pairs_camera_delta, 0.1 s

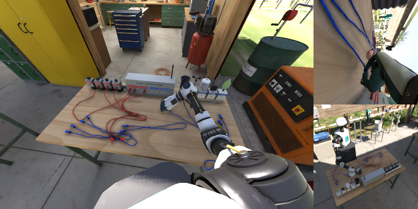R 38 15 783, -60 11 79, -58 61 -53, 2, tips 18 34 106, 18 59 108, 7 44 63, -10 41 56, -22 42 51. Base. Head -22 48. Camera 635, 0 -66 -75

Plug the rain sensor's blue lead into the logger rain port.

position x=-27 y=-10 z=-10 rotation rx=-0.1 ry=+8.5 rz=+9.8 grip=-2 thumb thumb_x=+1 thumb_y=+9 thumb_z=-4 index index_x=+2 index_y=-9 index_z=-5 middle middle_x=+0 middle_y=+0 middle_z=+0 ring ring_x=+0 ring_y=+2 ring_z=+0 little little_x=+1 little_y=+0 little_z=+0
